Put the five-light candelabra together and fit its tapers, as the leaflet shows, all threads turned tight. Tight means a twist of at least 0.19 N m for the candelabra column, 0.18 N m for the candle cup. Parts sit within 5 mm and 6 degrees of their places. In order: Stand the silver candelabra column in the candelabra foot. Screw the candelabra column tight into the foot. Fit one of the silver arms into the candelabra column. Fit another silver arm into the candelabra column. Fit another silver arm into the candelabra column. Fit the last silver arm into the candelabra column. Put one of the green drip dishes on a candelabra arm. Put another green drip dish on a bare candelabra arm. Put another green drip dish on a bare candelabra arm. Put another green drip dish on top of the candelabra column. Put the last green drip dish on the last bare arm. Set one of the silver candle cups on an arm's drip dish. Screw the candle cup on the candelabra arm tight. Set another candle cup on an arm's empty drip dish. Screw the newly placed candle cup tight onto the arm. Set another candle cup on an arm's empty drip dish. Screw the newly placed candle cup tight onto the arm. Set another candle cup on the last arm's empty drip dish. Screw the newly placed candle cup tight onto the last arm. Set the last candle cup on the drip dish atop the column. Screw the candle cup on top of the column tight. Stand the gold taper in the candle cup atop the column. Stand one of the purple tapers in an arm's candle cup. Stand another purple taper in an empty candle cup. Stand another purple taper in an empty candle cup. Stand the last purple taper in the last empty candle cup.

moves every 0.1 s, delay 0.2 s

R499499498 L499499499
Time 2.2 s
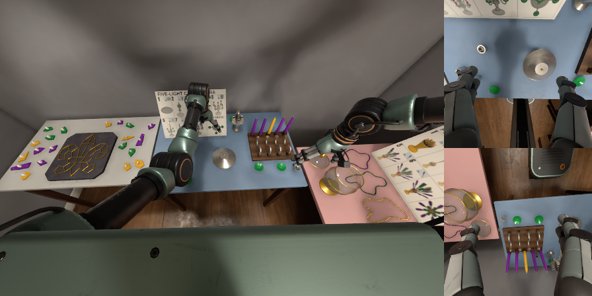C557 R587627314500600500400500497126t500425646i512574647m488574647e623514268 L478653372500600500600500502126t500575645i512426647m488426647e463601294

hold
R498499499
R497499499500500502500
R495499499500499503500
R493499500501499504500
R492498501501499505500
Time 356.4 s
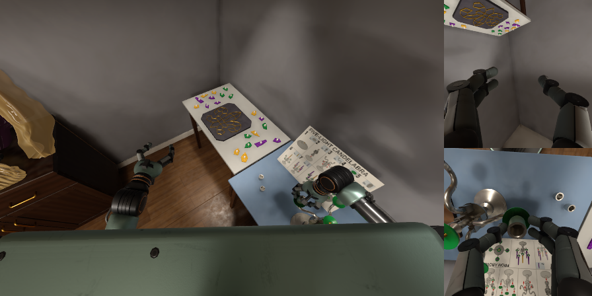C557 R590673291500600498423501564033t500474646i512524646m488525647e620601220 L437629331506525597402483510068t500543646i512459647m488458647e424620196

R499499499500446502500
R500499499500447502500
R500500499500445501500
R500500500501445501500
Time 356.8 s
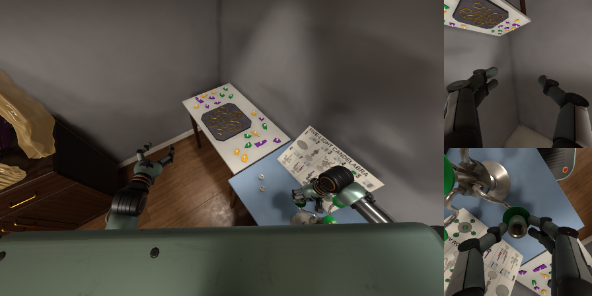C557 R590673291500600498400500503033t500474646i512524646m488525647e620601220 L437629331506525597402483510068t500543646i512459647m488458647e424620196

R499499500501446501500
R500499499500447501500
R499499499500447501500
R499499500500445501500
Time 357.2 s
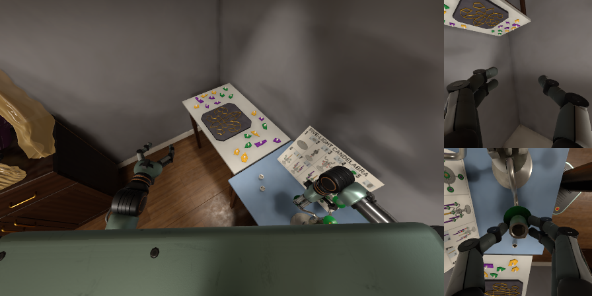C557 R590673291499600498428498431033t500474646i512524646m488525647e620600220 L437629331506525597402483510068t500543646i512459647m488458647e424620196

R499499500500446501500
R500499500500450501500
R500499499500468501500
hold
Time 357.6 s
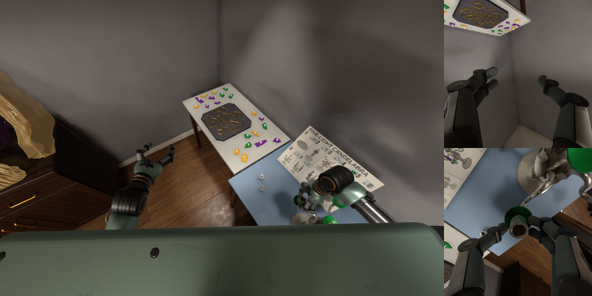C557 R590673291500600497498497400033t500474646i512524646m488525647e620601220 L437629331506525597402483510068t500543646i512459647m488458647e424620196

hold
hold
Rt500505500i500496501m500494500
hold
R499500499500501500500t500505500i500496500
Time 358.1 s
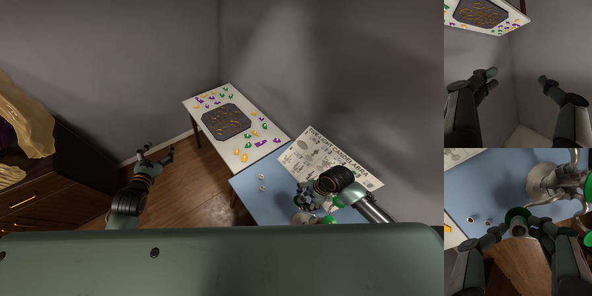C557 R590673291499600497526497403033t500474646i512524646m488525647e620601220 L437629331506525597402483510068t500543646i512459647m488458647e424620196

R500500499500502500500t500505500i500494500m500495500
R500499499500507500500t500504499i500497499m500497499
R500499499500514499500t500508497i500495498m500494498
R499500499500531499500t500512495i500493497m500491496
